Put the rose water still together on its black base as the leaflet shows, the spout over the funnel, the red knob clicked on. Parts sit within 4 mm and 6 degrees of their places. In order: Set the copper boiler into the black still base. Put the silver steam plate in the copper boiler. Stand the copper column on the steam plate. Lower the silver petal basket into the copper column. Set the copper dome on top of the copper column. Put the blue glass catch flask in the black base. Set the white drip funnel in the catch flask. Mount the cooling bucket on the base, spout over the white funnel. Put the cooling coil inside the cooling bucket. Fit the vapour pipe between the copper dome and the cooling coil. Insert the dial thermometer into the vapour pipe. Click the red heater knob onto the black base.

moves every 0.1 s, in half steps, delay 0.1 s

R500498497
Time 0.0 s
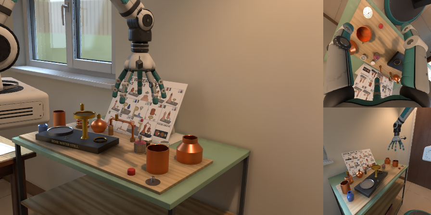C513 R479553518500600500436500577158t500410647i585472647m553573647r447573647l415472647e418428464

B499505500
B498516500
B497528500
B497533500
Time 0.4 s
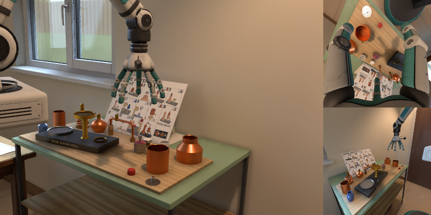C513 R477553520500600500437500577158t500410647i585472647m553573647r447573647l415472647e417428466

B497530500
B498518500
hold
hold
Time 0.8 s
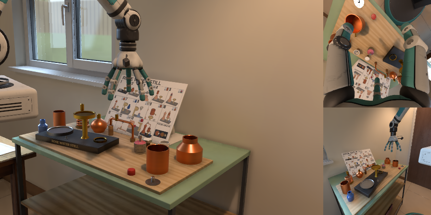C513 R468553529500600499436501577158t500410647i585472647m553573647r447573647l415472647e408428475

hold
hold
hold
hold
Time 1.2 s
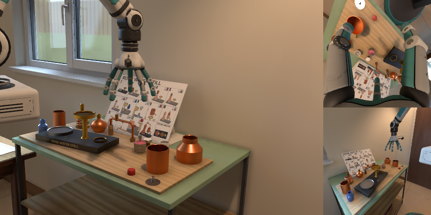C513 R470553528500600500437500577158t500410647i585472647m553573647r447573647l415472647e408428474

hold
hold
R500500497
R500510497e500512500
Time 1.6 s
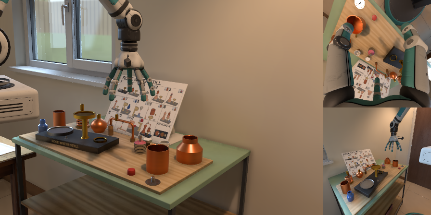C513 R469553528500600500436500577158t500410647i585472647m553573647r447573647l415472647e408428474

R500526497e500530500
R499542496e500542500
R497548497e501544502
R497546497e501544502
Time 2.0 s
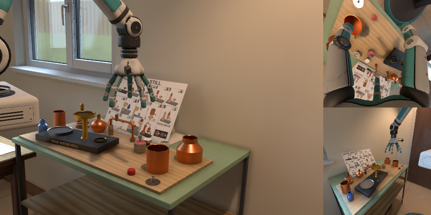C513 R469560528500600500437500577158t500410647i585472647m553573647r447573647l415472647e409433475

R500536497e499542498
R500520497e496530495
Re497512497
hold
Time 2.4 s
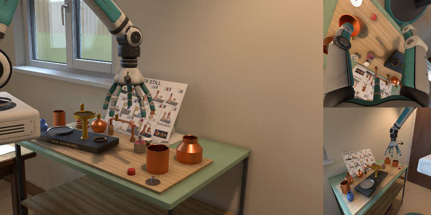C513 R469566528500600500437500577158t500410647i585472647m553573647r447573647l415472647e408442475

hold
hold
R500498497
R510496499t500504500i496501500m498497500r502497500l504501500
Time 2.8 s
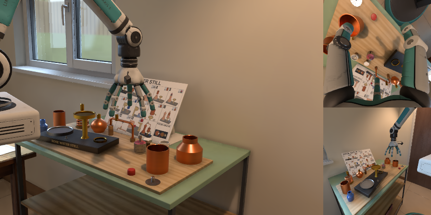C513 R469566528500600500437500577158t500410647i585472647m553573647r447573647l415472647e408442475

R524496501t500507500i493502500m496494500r504494500l507502500
R545502507t500510500i491503500m494492500r506492500l509503500
R560510509t500510500i491503500m494492500r506492500l509503500
R577518514t500508500i490503500m494492500r506492500l510503500
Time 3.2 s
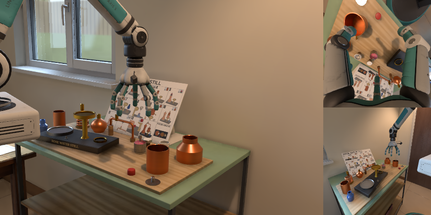C513 R476566530500600500436500577146t500419647i577475647m547565647r453565647l423475647e411443476

R588524517t500506500i490503500m494492500r506492500l510503500
R592526516t500505500i490504500m494491500r506491500l510504500
R594524515t500506500i490504500m494491500r506491500l510504500
R595526514t500507500i490504500m494491500r506491500l510504500
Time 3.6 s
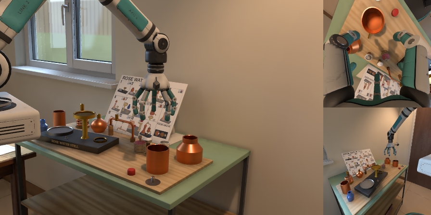C513 R495572534499600499436500577123t500428647i565479647m540555647r460555647l435479647e424452483

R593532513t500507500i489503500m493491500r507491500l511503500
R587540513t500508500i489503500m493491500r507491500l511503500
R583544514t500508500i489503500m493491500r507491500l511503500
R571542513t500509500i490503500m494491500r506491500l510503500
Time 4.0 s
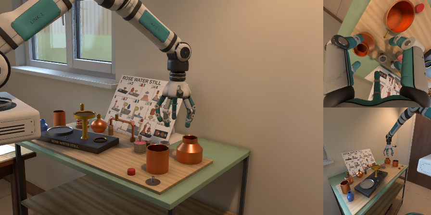C513 R514579537499600499436500577099t500437647i552483647m532544647r468544647l448483647e438465488

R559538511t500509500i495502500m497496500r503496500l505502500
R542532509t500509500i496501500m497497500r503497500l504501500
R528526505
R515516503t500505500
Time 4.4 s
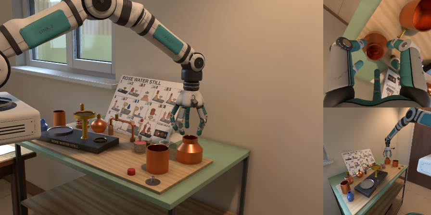C513 R526587540499600499436500577082t500448647i545485647m528539647r472539647l455485647e448478492

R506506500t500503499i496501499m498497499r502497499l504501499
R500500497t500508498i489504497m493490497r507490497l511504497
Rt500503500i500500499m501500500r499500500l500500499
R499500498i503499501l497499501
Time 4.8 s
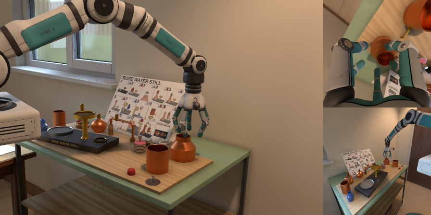C513 R528589540500600500436500577068t500455646i538487645m523533645r477533645l462487645e449481493

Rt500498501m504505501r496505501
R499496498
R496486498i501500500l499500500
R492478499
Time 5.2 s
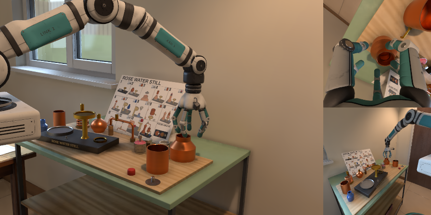C513 R528589540500600500436500577076t500454647i543486647m527537647r473537647l457486647e449481493

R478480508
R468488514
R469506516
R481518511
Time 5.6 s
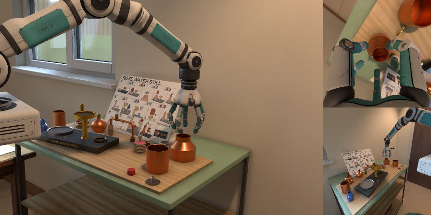C513 R523586543500600500437500577076t500454647i543486647m527537647r473537647l457486647e447477493

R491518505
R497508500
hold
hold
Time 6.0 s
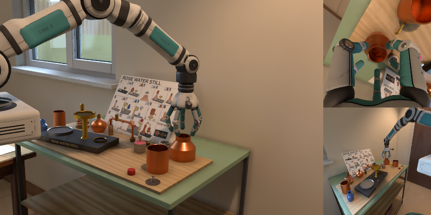C513 R521589544500600500437500577076t500454647i543486647m527537647r473537647l457486647e446478494

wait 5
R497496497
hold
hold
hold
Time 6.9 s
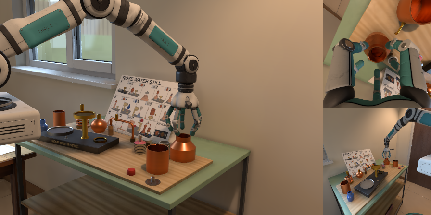C513 R521589544500600500437500577076t500454647i543486647m527537647r473537647l457486647e446478494

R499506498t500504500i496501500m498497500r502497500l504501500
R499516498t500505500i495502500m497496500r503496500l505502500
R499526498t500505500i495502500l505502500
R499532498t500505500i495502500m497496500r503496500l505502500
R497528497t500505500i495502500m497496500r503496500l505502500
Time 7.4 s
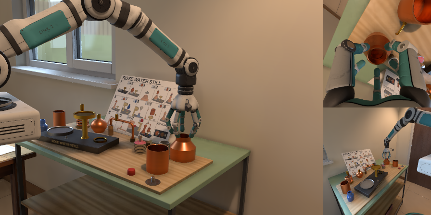C513 R521592544500600500437500577068t500459647i539487647m525534647r475534647l461487647e447479495

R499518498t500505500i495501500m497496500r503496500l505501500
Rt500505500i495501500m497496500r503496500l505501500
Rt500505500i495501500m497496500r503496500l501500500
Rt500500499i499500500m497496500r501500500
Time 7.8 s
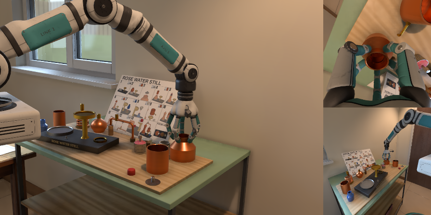C513 R521597544500600500437500577057t500464647i534489647m522530647r478530647l465489647e448482495

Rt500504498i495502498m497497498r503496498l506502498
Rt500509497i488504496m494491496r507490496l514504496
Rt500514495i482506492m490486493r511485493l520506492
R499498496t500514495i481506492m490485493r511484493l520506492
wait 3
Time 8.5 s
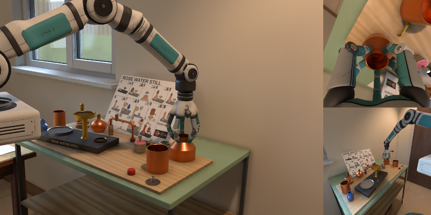C513 R521597544500600500436500577053t500466646i532490646m520528646r479528646l467489647e448481495

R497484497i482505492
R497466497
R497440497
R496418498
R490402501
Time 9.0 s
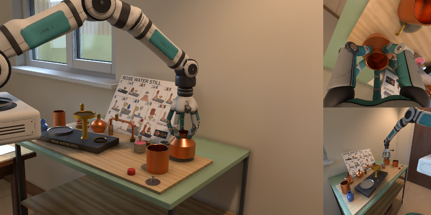C513 R520591544500600500437500577053t500466646i532490646m520528646r479528646l467489647e446478494

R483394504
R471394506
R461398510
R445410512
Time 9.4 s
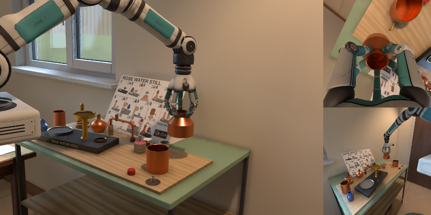C513 R517570545500600500437500577053t500466646i532490646m520528646r479528646l467489647e439467491

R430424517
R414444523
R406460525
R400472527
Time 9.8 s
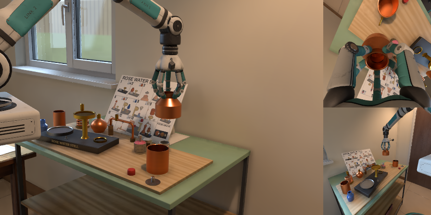C513 R503554549500600500437500577053t500466646i532490646m520528646r479528646l467489647e428456488

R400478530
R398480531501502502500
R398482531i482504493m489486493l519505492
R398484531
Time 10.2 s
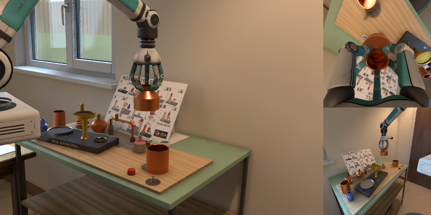C513 R481550555500600500437500578053t500466646i532490646m520528646r479528646l467489647e416449487

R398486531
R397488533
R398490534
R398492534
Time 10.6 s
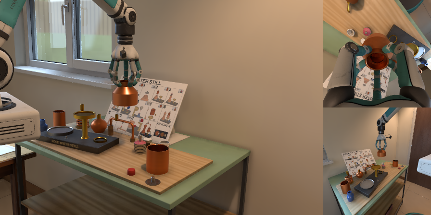C513 R459548563501600500437500578053t500466646i532490646m520528646r479528646l467489647e406445485

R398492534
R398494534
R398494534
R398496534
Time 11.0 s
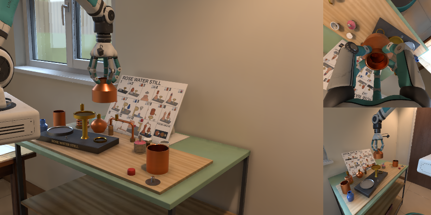C513 R437547571500600500437500578053t500466646i532490646m520528646r479528646l467489647e398443485

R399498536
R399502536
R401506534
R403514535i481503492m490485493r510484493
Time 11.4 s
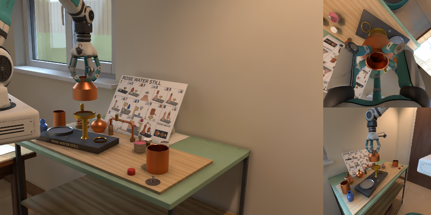C513 R416548579500600500437500578053t500466646i532490646m520528646r479528646l467489647e392443488

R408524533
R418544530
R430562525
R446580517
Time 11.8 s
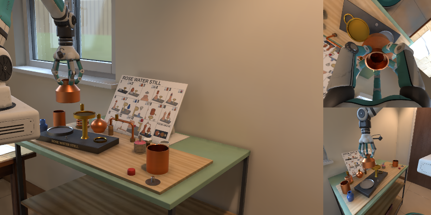C513 R396554586500600500437500578053t500466646i532489646m520528646r479528646l467489647e387446495

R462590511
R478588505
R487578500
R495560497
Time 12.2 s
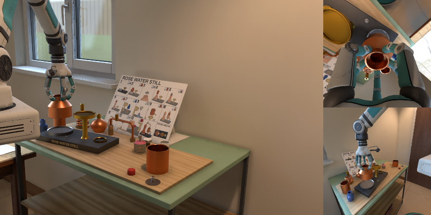C513 R387573590500600500437500578053t500466646i532489646m520527646r479528646l467489647e385453505

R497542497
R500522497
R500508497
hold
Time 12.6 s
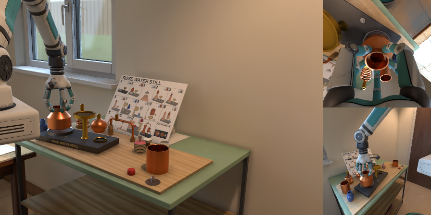C513 R386583590500600500437500578053t500466646i532489646m520527646r479528646l467489647e384456510

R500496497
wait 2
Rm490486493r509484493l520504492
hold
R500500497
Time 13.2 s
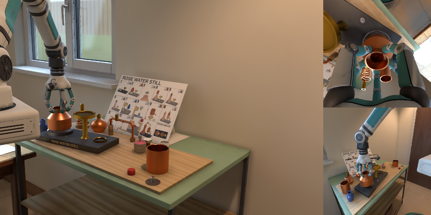C513 R386584590500600500437500578053t500466646i532489646m520527646r479528646l467489647e384457510

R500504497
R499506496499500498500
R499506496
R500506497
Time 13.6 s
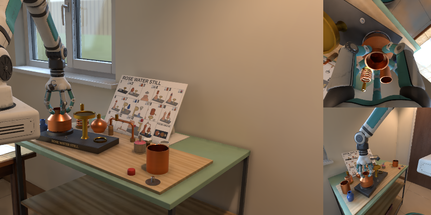C513 R386585590500600500437501578053t500466646i532489646m520527646r479528646l467489647e384457511

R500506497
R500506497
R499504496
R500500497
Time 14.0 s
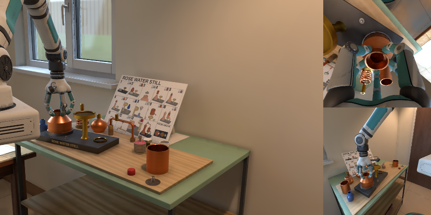C513 R386588590500600499437501578053t500466646i532489646m520527646r479528646l467489647e384458512

R500498497
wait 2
R499498498t500507498i490502497m495493497r505492497l510503497
Rt500499500i499500500m500499500r500499500l501500500
Ri501500500m500501500r500501500l499500500
Rm500501500r500501500
Rt500500499m500501500r500501500
Rt500499500i501500500m501501500r499501500l499500500
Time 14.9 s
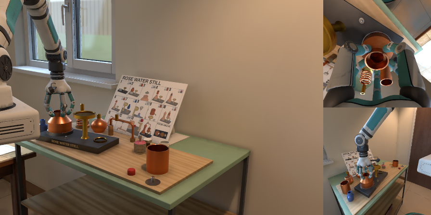C513 R386588590501600500437501578057t500463647i534489647m521529646r478530647l465488647e384459512

Rt500496500i505498500m503504500r497504500l495498500
Rt500491500i510497499m505507500r495507500l491497499
Rt500493500i508497500r496506500l493498500
Ri505499500l496499500
Ri501500500l499500500
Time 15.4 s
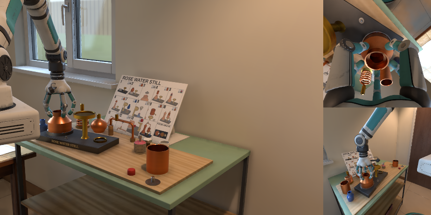C513 R386588590501600500437501578072t500455647i542486646m526535646r474536647l458486647e384459512

hold
R500490497
R500480497
R499470496
R499468496
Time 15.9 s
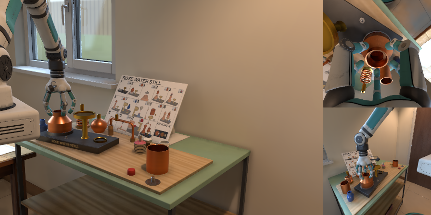C513 R386586590501600500437501578074t500455647i542486646m526536646r473536647l457486647e384458512

R500474497
hold
R500496497
hold
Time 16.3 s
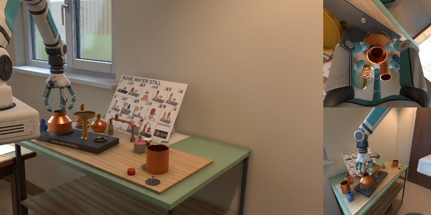C513 R386582590501600500437501578074t500455647i542486646m526536646r473536647l457486647e384456509

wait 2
R505486490t500502500i499500500m499499500r501499500l502501500
R516476481t500505500i495501500m497496500r503496500l505502500
R536472465502502499500t500509500i492503500m495493500r505493500l508503500
R553474448500504500500t500510500i490503500m494491500r507491500l510503500
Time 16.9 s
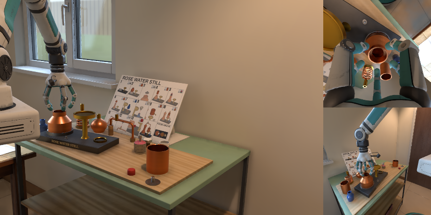C513 R388580588501600500437501578071t500457647i541486646m525535646r474535647l459487647e385454507

R569478433500508500500t500511500i489504500m493491500r507490500l511504500
R579484426500512500500t500511500i489504500m493491500r507490500l511504500
R583488422500514500500t500511500i489504500m493490500r507490500l511504500
R583490422499516498500t500503499i496501499m497496499r503496499l505501499
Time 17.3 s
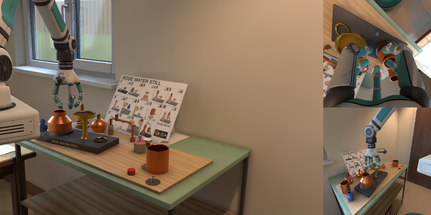C513 R402575576500600500442500581045t500470647i529491647m518525647r482525647l471491647e390448497

R583490422499516498500t500507497i490503496m494491496r507491496l511503496
R582492420500516500500t500502500i498500500m499498500r502498500l503501500
R582494420500516500500t500501499i498501499m499498499r502498499l502501499
R582494420499516498500t500505498i493502497m496494497r504494497l507502497
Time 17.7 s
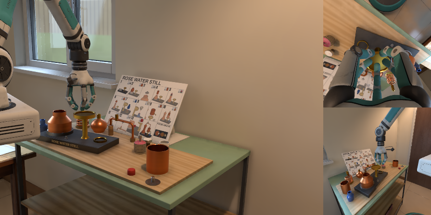C513 R420574560500600500452500587026t500478645i520493645m512517645r488516645l481494645e395443487

R582494420499516498500t500500501i500500501m500501501r499501501l499500501
R581494419499516498500t500502500i497501499m498498499r502497499l503501499
R579496417499516498500t500505498i493502497m495494497r505493496l508503496
R579496417499516498500t500499501i502500501m501501501r499501501l499500501
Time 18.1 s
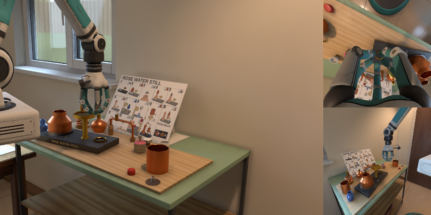C513 R437573543500600500462500593023t500479646i518494645m511516645r489515645l482494645e399441479

R578498416499516498500t500497502i505499503m503504503r496505503l494498503
R578500416499516498500
R578502416499514498500i503499502
R578504416500514500500
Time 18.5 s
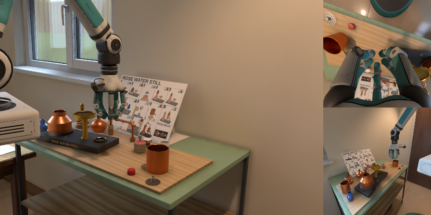C513 R454573526500600500473500596025t500479646i520494646m512517646r488516646l481494646e403440473

R579504417500516500500
R582506417499516498500
R582512420499516498500
R583518425499516498500
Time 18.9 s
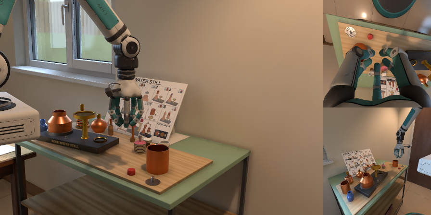C513 R471574509499600500484499599027t500478647i521494647m513517647r487517647l479493647e409441469

R581530432499516498500
R575546440499516498500
R557570452499514498500
R541588465499514498500
